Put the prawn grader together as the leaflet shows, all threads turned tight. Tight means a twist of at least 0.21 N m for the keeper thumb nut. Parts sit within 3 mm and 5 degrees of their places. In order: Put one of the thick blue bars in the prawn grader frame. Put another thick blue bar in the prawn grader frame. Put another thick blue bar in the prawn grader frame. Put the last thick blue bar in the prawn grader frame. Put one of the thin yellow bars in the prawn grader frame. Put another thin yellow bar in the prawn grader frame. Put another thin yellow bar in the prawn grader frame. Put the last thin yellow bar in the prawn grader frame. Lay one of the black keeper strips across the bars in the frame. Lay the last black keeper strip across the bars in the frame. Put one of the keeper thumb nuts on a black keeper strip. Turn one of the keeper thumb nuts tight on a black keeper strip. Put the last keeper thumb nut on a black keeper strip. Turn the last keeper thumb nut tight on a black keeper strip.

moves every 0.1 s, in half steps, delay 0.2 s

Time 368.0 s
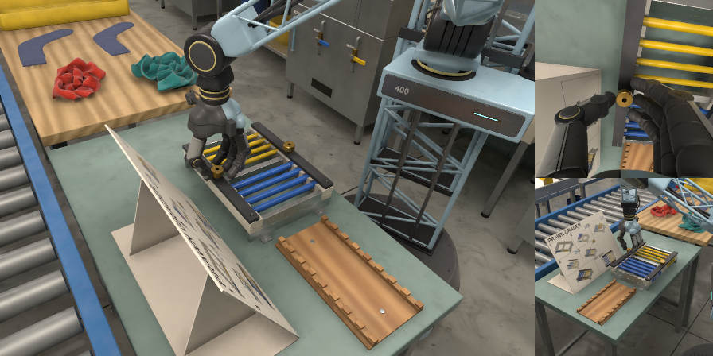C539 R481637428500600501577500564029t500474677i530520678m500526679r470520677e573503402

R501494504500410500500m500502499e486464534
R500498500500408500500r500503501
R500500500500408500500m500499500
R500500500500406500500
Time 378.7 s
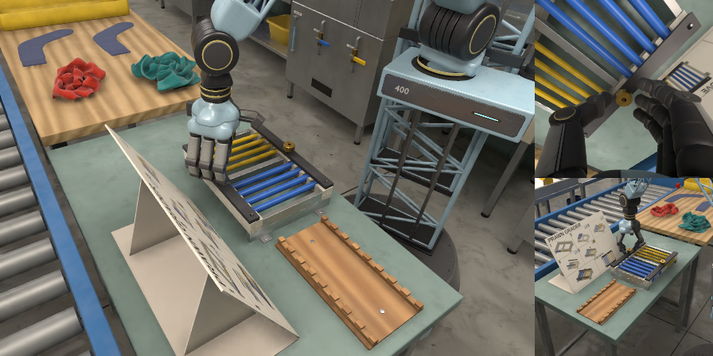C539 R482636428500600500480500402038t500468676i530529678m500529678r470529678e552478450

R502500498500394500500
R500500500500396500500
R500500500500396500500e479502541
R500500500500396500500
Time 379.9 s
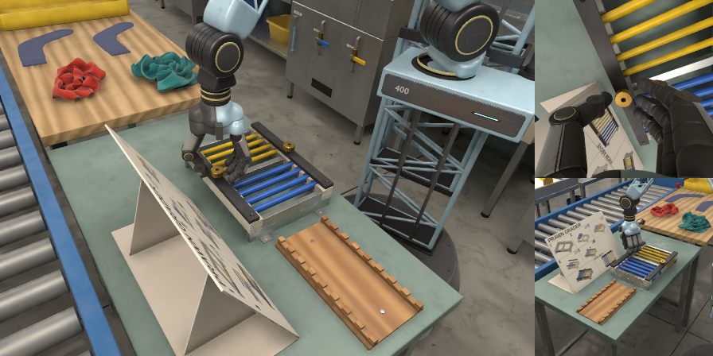C539 R481637428500600500598500520038t500468676i530529678m500529678r470529678e539479475

R500500500500500498500t500505500i500495500m500494500r500495500
Rt500505500i500495500m500495500
Rt500505500i500495500m500496500r500495500
Rt500505500i500495500m500496500r500495500
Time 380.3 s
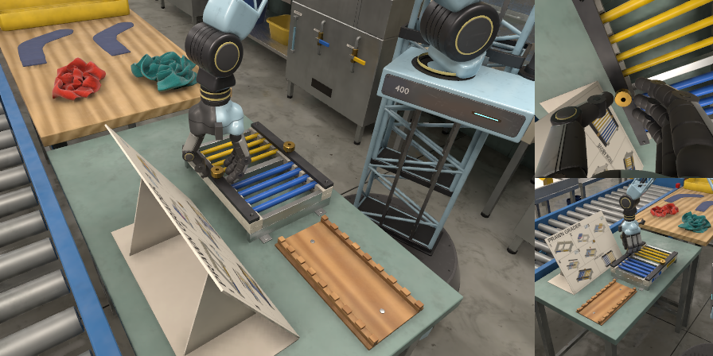C539 R481637428501600500598499520032t500471676i530526678m500526678r470526678e539479475

Rt500501500m500496500r500495500
Rt500505498i500498499m500498499r500499499
R500500502500508500500t500515495i500494498m500494498r500495498
R500500502500544500500t500524490i500490496m500489496r500491496
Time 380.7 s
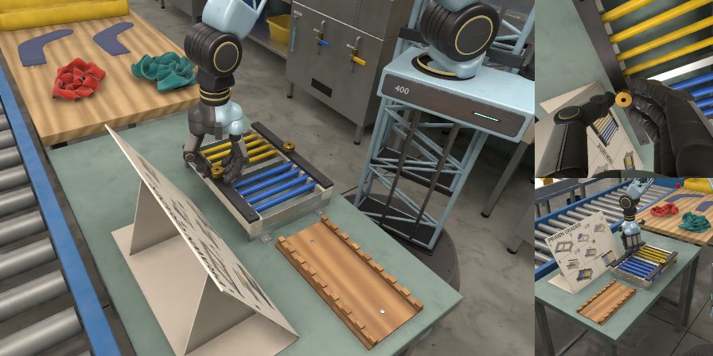C539 R481637428501600500598499520026t500474676i530521678m500523678r470521678e539479475

R502500502500584500500t500524489i500490496m500487495r500490496e520492457
R504500501500602500500t500523490i500492497m500485495
R506498499500606500500t500519493i500497500m500485496r500497500
R506498499502606500500t500518493i500500501r500500501
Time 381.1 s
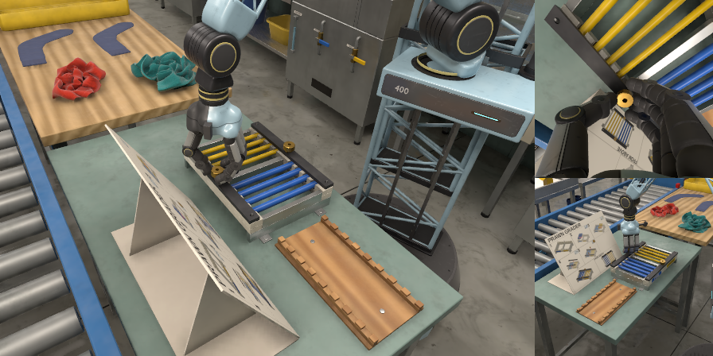C539 R481637429501600500598499479023t500478675i530511674m500524678r470512674e541479471

R506498499502606500500t500516494i500502501m500486496r500501501
R506498499500608500500t500514495i500502501m500487496r500502501
R506498499500608500500t500512496i500503501m500489497r500503501
R506500497502606500500t500511496i500503501r500503501
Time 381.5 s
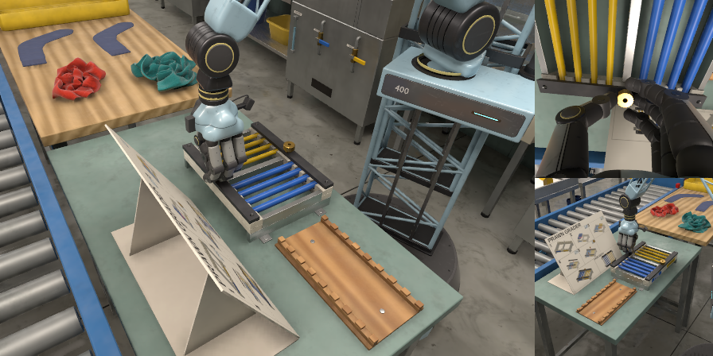C539 R481637429501600500554499416023t500478675i530510675m500525678r470511674e545478461

R504500497502606500500t500509497i500503501r500503501e529506444
R504498497500606500500t500509497i500503501m500490497r500503501
R504498497500606500500
R502500498500606500500t500509497
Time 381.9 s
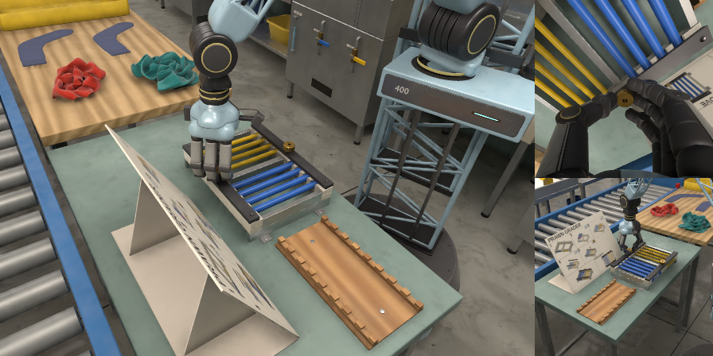C539 R481637429501600500478500402024t500477675i530513676m500525678r470514676e550478451

R501500496502608500500t500510497i500499500m500489497r500499500
R501498496502606500500e527514442
R500500498500604500500
R500500498500602500500
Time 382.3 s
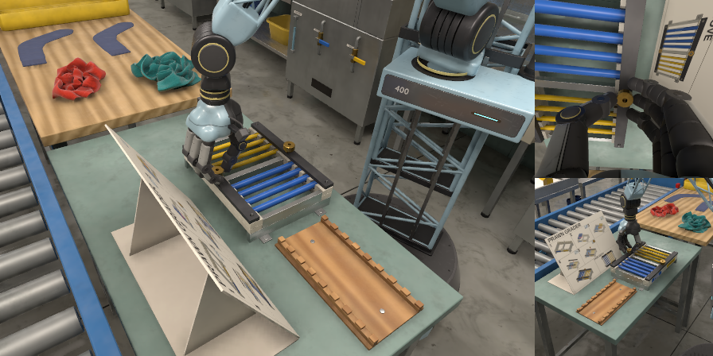C539 R481637429501600500416501447024t500477676i530514676m500524678r470515676e555480441

R500500498500602500500t500509497i500501500r500501500
R500500498500602500500t500508497m500490497e525522446
R498498500500602500500m500491498r500502501
R498500500502602500500
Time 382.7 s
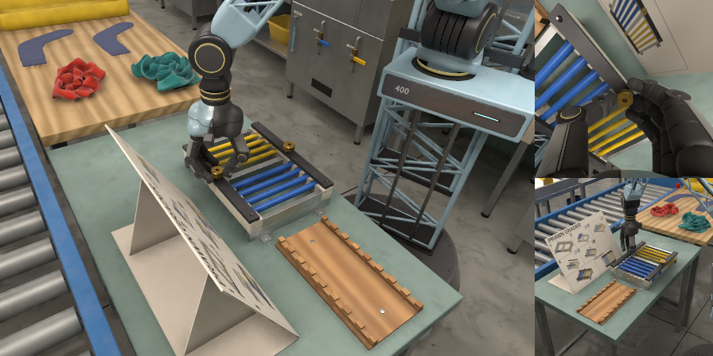C539 R482638429501600500402501519024t500477676i530514676m500524678r470515676e559483431

R498500500502600500500
R498500500500598502500
R498500502500596502500
R498500502500594500500
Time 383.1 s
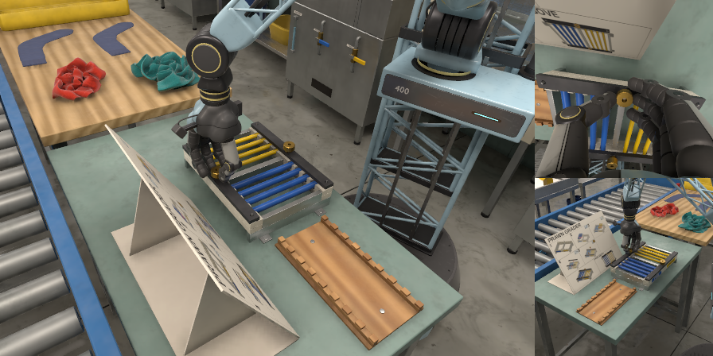C539 R481638429501600500441501581024t500476676i530515676m500524678r470516677e564489420

R498500502500592500500e520534455
R501500504500592500500t500510497m500491497r500499500
R500500502502592500500
R501500504500592500500
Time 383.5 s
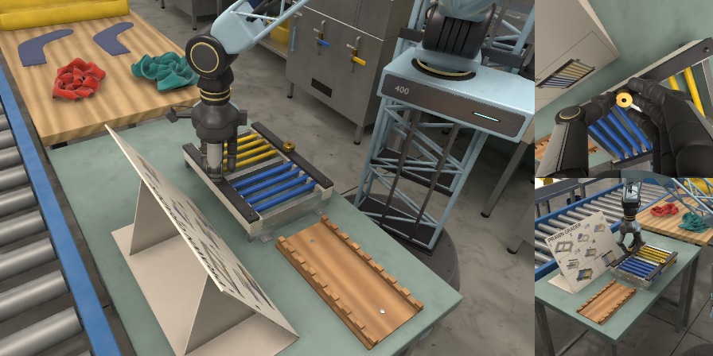C539 R481638429500600499507500600024t500476676i530515676m500523678r470516677e568495412

R501500504500590500500
R501500504500580500500e514534466
R501500504502548500500
hold
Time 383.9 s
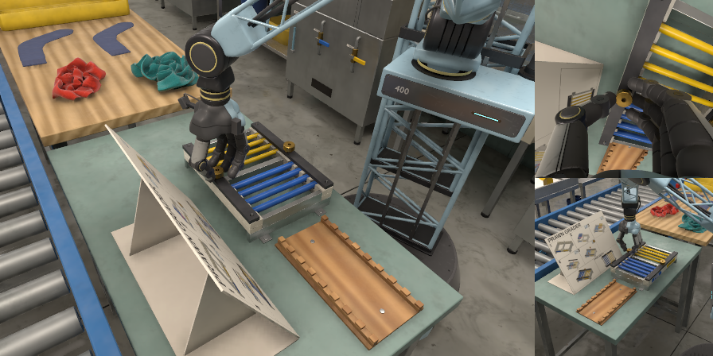C539 R481638429500600499568500574024t500476676i530515676m500523678r470516677e572501404

R501500506500502500500
hold
Rt500506498m500495498
R501498504t500502500m500498500
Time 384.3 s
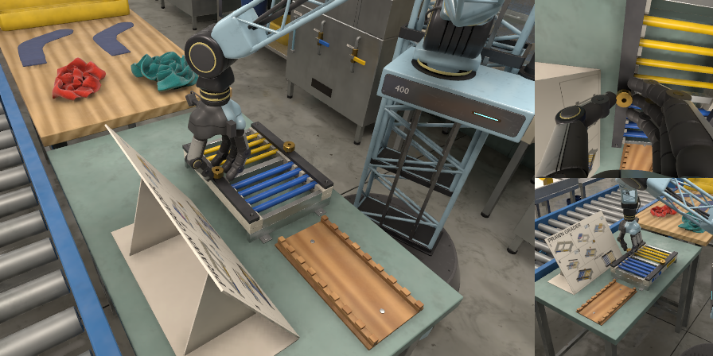C539 R481638429500600500578500563024t500476676i530515676m500523678r470516677e573504401

Rt500499500m500501500
R503496504i500501500r500501500
Rt500499500i500502500m500501500r500502500
R500498502i500502500m500501500
R500498502500490498500t500498499i500504500m500504500r500504500
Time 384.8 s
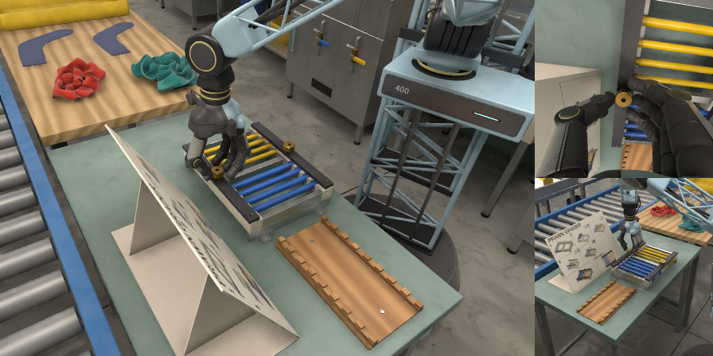C539 R481637429500600500577500563028t500473677i530515676m500524678r470516677e573504401

R500496500500458500500t500494499i500510501m500507500r500510501
R500496500500426500500t500493499i500511502r500511501
R500498500500410500500t500496500i500509502m500502500
R500500500500408500500t500499500i500505501e486470534
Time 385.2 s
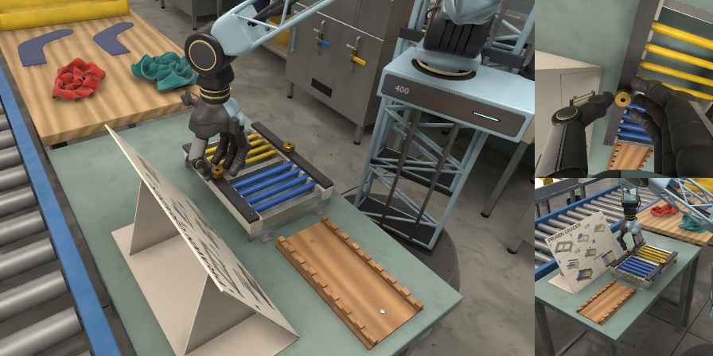C539 R481637429500600500563500578036t500470676i530522677m500529678r470523677e573502403

R500498500500408500500t500501500r500502500
R502498498500408500500
R500498500500408500500i500501500
R500500500500406500500
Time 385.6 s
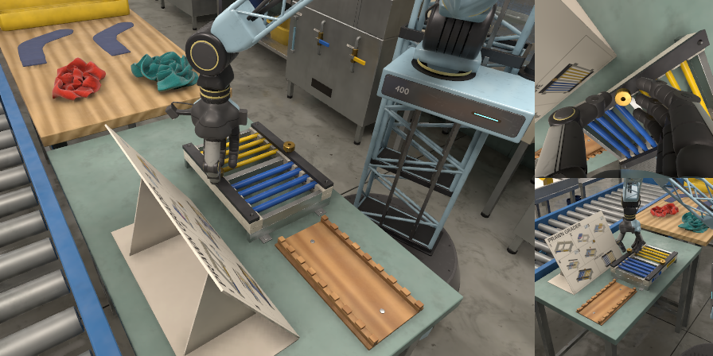C539 R481636429500600500499500600040t500467676i530529678m500530678r470529678e570495410

R500500500500406500500e481474539
R500500500500406500500
R500500500500404500500
R500498500500404498500
